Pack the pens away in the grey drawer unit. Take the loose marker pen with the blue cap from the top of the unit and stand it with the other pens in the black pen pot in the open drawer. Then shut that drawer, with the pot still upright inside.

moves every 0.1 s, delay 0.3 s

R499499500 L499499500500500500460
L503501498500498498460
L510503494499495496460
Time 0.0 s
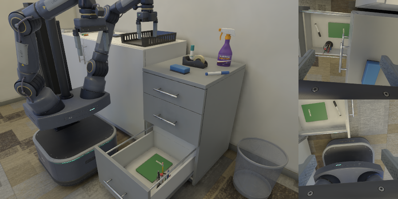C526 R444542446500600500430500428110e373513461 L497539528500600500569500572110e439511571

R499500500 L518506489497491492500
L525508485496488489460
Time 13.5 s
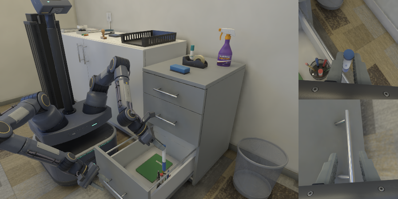C526 R443706423571570502444559442036e353608398 L517653433572570496513481403015e460571500

L506529513507498502500
L502532503503499502500
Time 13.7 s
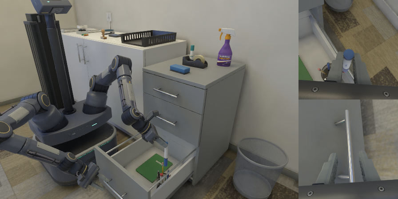C526 R443706423571570502444559442036e353608398 L521655441570571503515489402015e462570503

L499533499
L500534500
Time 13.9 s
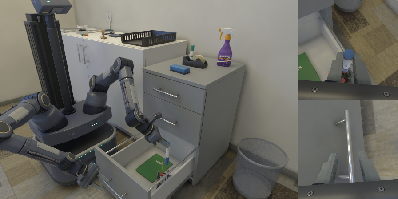C526 R443706423571570502444559442036e353608398 L523661446568573509517496402015e464573503

L499534501
L499533501e506523492
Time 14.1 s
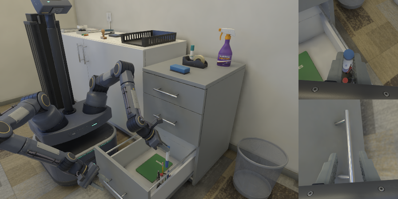C526 R443706423571570502444559442036e353608398 L523668446567573511518498402015e465577501

L499533500499500501500
L499534500
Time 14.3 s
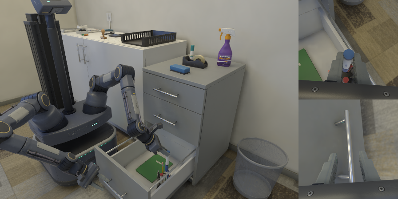C526 R443706423571570502444559442036e353608398 L523675446567573511518498402015e466581498

L499535501499500501500
L499533501499500501500
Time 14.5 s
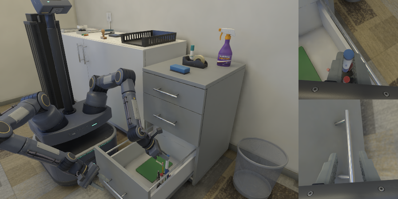C526 R443706423571570502444559442036e353608398 L523682446567573511518498402015e467586496

L499531501
L500526501499500501500
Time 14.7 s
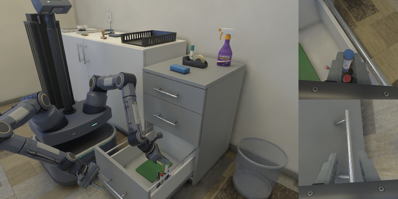C526 R443706423571570502444559442036e353608398 L523690446566574510518498402015e468591495

L500521501
L500517501499500501500
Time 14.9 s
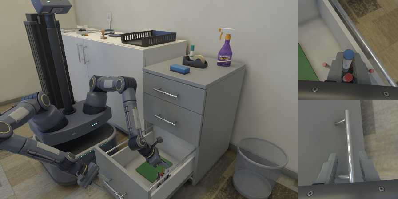C526 R443706423571570502444559442036e353608398 L523697446566575510518497402015e468596493

L499513500
L499510500
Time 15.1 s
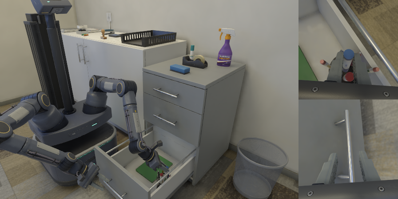C526 R443706423571570502444559442036e353608398 L523702446565575510518497402015e468600492

hold
hold
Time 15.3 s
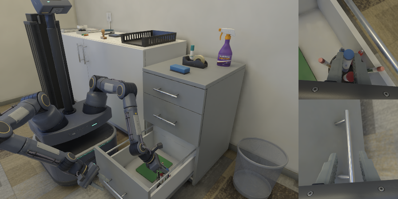C526 R443706423571570502444559442036e353608398 L523706446565576509518496402015e468603491

hold
hold
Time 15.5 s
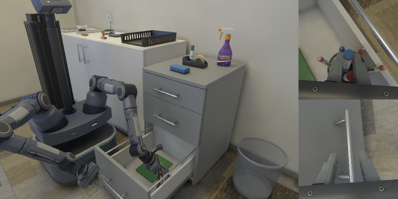C526 R443706423571570502444559442036e353608398 L522708446565576509518496402015e468605491

L500500501500500501510
L500500501500500501505
L500499500500500500500
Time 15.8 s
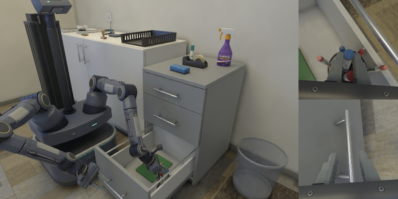C526 R443706423571570502444559442036e353608398 L522708446565576509518496402015e468605491

hold
R500500501 L499498500
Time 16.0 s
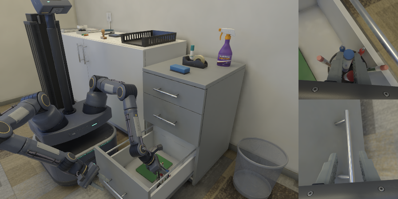C526 R443706423571570502444559442036e353608398 L523708447564576509518497402015e469605491

R503503501 L497490500
R506506501 L493479500
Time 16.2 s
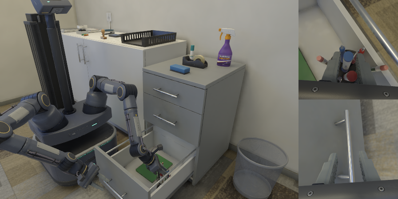C526 R443706423571570502444559442036e353608398 L522708446564576509518497402025e469605491

R509509500 L489467500
R511511500 L487459500
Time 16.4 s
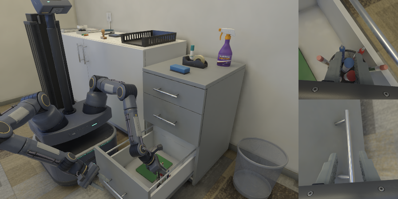C526 R443706423571570502444559442036e353608398 L522708446564576509518497402020e469605491

R513513501 L488455499e496466510
R513514500 L488453499e496467512
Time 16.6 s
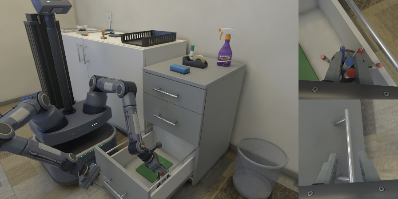C526 R445708424571570502444559442036e354610398 L520702446564576509518497402020e468601491

R511512500 L490452500e495467513
R509509501 L492449500e494468514
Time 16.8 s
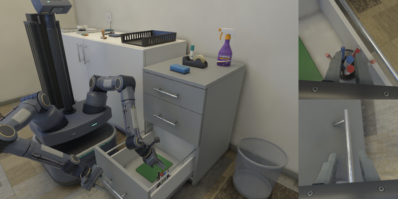C526 R448710424571570502444559442036e356612398 L518693446564576509518496402020e467594493

R508507500 L496452500e495472514
R507506500 L498459500e496478513
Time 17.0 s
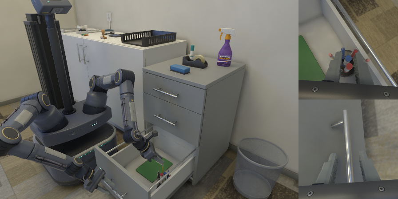C526 R450714424571570502444559442036e359615399 L515684446564576509518496402020e466586495

R506504500 L499468501e497484510
R504504501 L500478501e498490507
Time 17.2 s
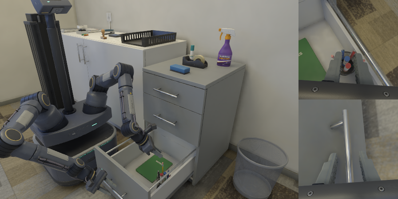C526 R452716424571570502444559442036e361617399 L514673446564576509518496402020e464579498

L500487501e499495504
R501500500
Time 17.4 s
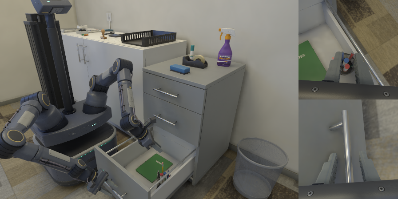C526 R454717424571570502444559442036e362619399 L514665446564576509518496402020e463574501

L500499500
R500499500500500500464
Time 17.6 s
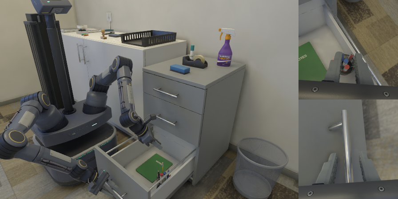C526 R454718424571570502444559442036e363620400 L514661446564576509518496402020e463571503

hold
hold
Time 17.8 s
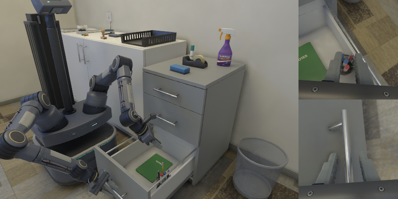C526 R455718424571570502444559442036e363620400 L513661446564576509518497402020e463571503

hold
hold
hold
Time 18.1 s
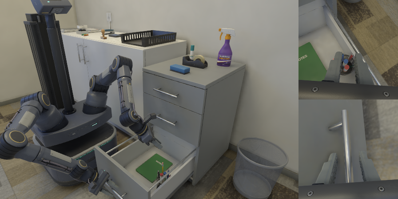C526 R455718424571570502444559442036e364620400 L514661446564576509518497402020e463571503

hold
hold
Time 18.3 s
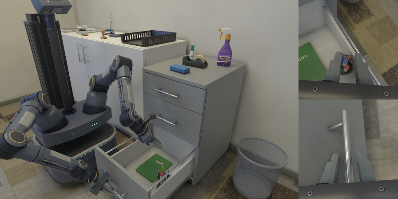C526 R455718424571570502444559442021e363620400 L514661446564576509518497402020e463571503

hold
hold
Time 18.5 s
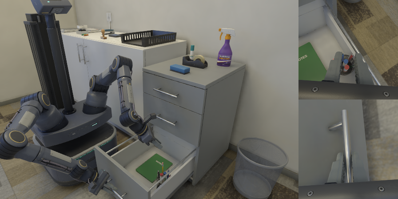C526 R455718424571570502444559442012e363620400 L514661446564576509518497402020e463571503

R503499503
R506499506
R511499512
R515499516
R520499521
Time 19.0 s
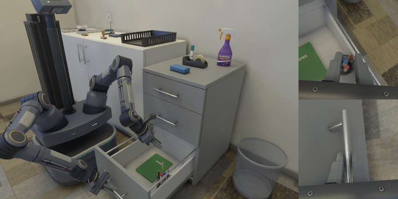C526 R455718424571570502444559442012e364620400 L513661446564576509518497402020e463571503

R524499525
R529499530
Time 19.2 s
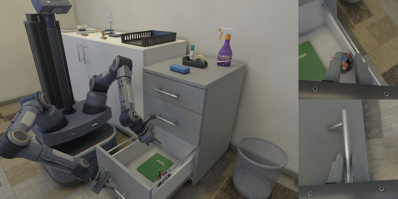C526 R457718426571570502444559442012e366620400 L513661446564576509518497402020e463571503

R532499533
R533499535
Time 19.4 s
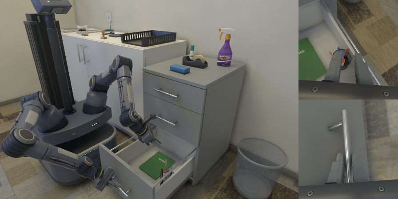C526 R461718430571570502444559442012e371620402 L514661446564576509518497402020e463571503

R534499536
R533500535
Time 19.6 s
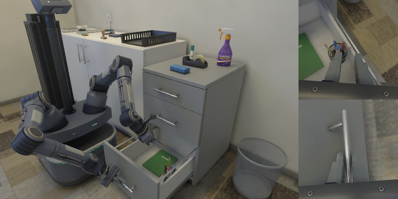C526 R467718436571570502444558442012e378619405 L514661446564576509518497402020e463571503

R533500534
R532500534
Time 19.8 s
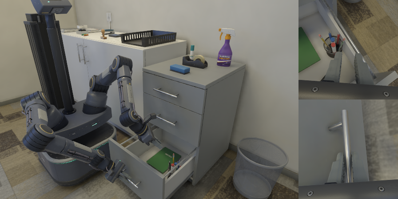C526 R474718443571570501443558442012e387619409 L514661446564576509518497402020e463571503

R532500534e529504528
R531500533e528504530
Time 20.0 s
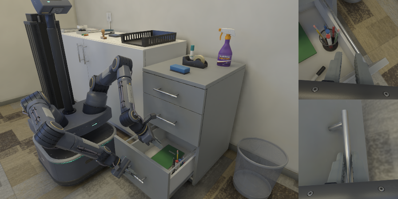C526 R481718451571570502444558442012e395619415 L514661446564576509518497402020e463571503

R532500534e527505532
R532500534
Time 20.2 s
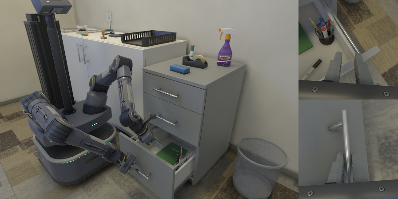C526 R487718458571570502444558442012e403619421 L514661446564576509518497402020e463571503

R531500533
R532500534
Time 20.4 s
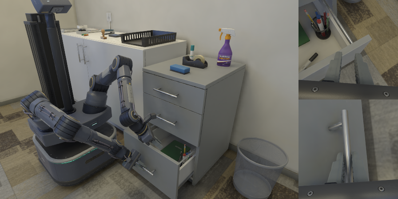C526 R494718465571570502444558442012e409620428 L514661446564576509518497402020e463570503

R531500533
R528500530
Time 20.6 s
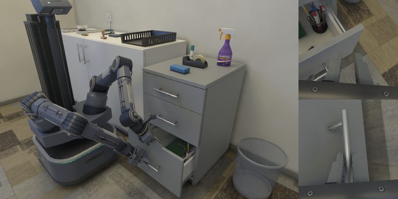C526 R501718472571570502444558442012e415620435 L514661446564576509518497402020e463571504

R524500526
R520500521
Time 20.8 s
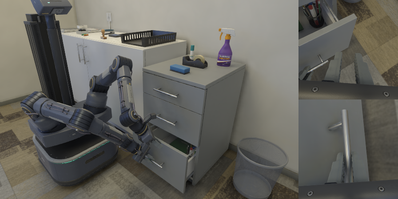C526 R507718479571570502444558442012e420620444 L514661446564576509518497402020e463571504

R517500518
R514500515
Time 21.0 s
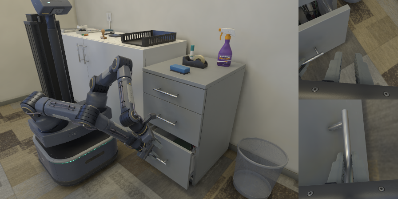C526 R513718485571570502444559442012e424620454 L514661446564576509518497402020e463571504

R511500513
R509500510
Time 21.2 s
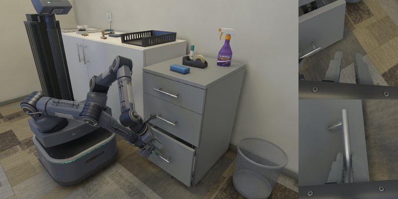C526 R517718489571570502444559442012e426620461 L514661446564576509518497402020e463571503

R507500508
R505500506
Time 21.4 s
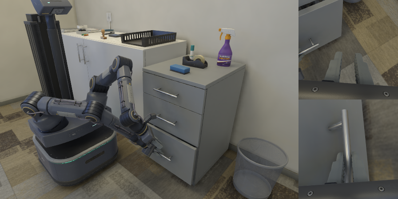C526 R520718492571570502444559442012e428621466 L514661446564576509518497402020e463571503

R504500505
R502500504
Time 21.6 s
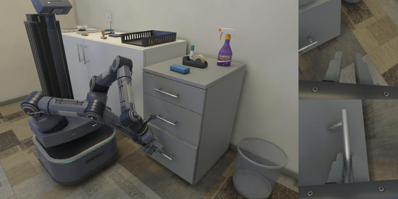C526 R522718494571570502444559442012e428621470 L514661446564576509518497402020e463571503

R501500502
hold
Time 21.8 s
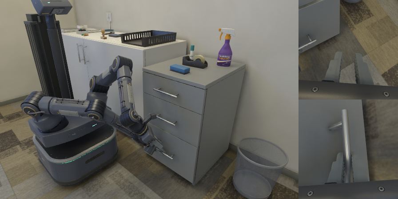C526 R523718495571570503444559442012e429622473 L514661446564576509518497402020e463571504

R500500501
hold
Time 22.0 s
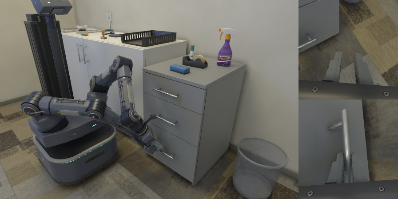C526 R524718496571570502444559442012e429622474 L514661446564576509518497402020e463571504

hold
R499499500
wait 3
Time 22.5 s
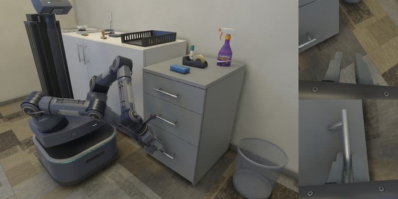C526 R524718496571570502444559442012e429623475 L514661446564576509518497402020e463571504

R499499500500500500524
hold
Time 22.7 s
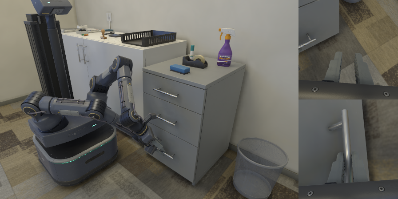C526 R524718496571570502444559442012e429623475 L514661446564576509518497402020e463571504

hold
R500499499
hold
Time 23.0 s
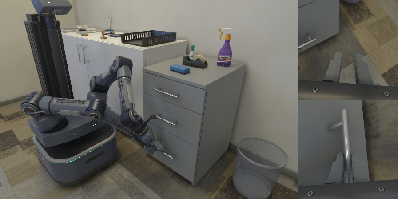C526 R524718496571570502444559442012e429623475 L514661446564576509518497402020e463571504

hold
R497497499
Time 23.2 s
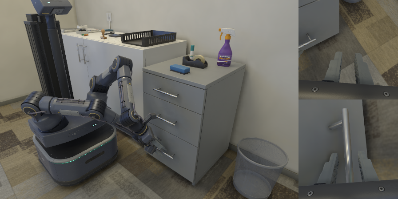C526 R524718496571570502444559442036e429622475 L514661446564576509518497402020e463571504

R492492499
R485486499
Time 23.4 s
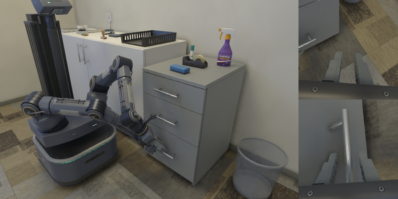C526 R524718496571570502444559442036e429623475 L514661446564576509518497402020e463571504

R479479499
R475474499
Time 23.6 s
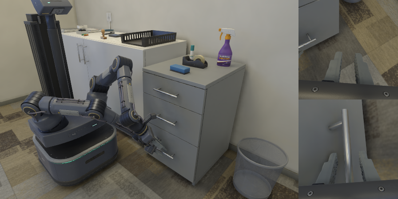C526 R523717496571570502444559442036e429622475 L514661446564576509518497402020e463571504

R474470498
R473468495
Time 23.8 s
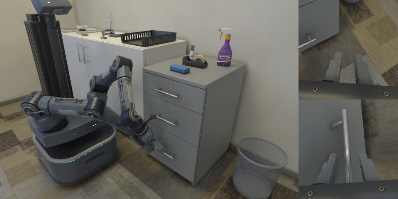C526 R520714496571570502444559442036e428619471 L514661446564576509518497402020e463571504

R473466493
R474467492
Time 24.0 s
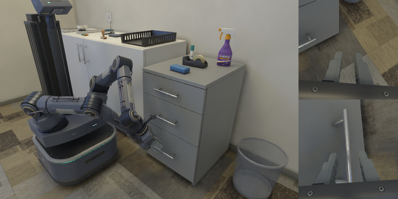C526 R514708495571570502444559442036e427612465 L514661446564576509518497402020e463571504

R479473493
R485481495
